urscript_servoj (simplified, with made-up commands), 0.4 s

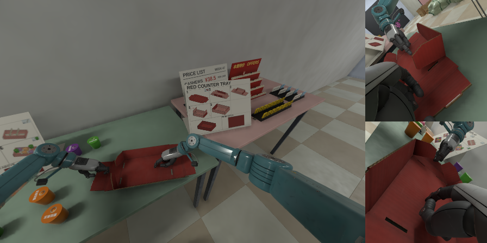R joints 59 12 -73 60 96 -46 -60, 500 40 797, 1 19 -98, 8 98 19, 0, tips 33 78 94, 28 110 121, 5 40 64. L joints 43 49 -40 58 105 -79 -96, 468 361 811, 1 -13 -99, -9 99 -13, 22, tips 16 -23 104, 16 -77 108, 6 -44 74. Torso joints 321. Base. Camera 145 -8 1387, 77 -7 -64, -9 -100 0
right: servoj([1.0260, 0.2143, -1.2768, 1.0481, 1.6707, -0.7981, -1.0507])
right: rq_move(255)
right: set_thumb([0.033, 0.078, 0.094])
right: set_index([0.028, 0.110, 0.121])
right: set_middle([0.005, 0.040, 0.064])
left: servoj([0.7570, 0.8517, -0.6916, 1.0188, 1.8357, -1.3853, -1.6820])
left: rq_move(197)
left: set_thumb([0.016, -0.023, 0.104])
left: set_index([0.016, -0.077, 0.108])
left: set_middle([0.006, -0.044, 0.074])
set_torso([0.321])
set_base([0.000, 0.000, 0.0000])

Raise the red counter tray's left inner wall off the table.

right: servoj([1.0424, 0.1809, -1.3404, 0.9965, 1.5986, -0.8061, -0.9975])
right: set_index([0.026, 0.082, 0.127])
left: servoj([0.7664, 0.8434, -0.6947, 1.0038, 1.8328, -1.3904, -1.6863])
left: rq_move(188)
left: set_thumb([0.016, -0.019, 0.105])
left: set_middle([0.006, -0.044, 0.073])
set_torso([0.320])
set_base([0.000, 0.000, 0.0007])
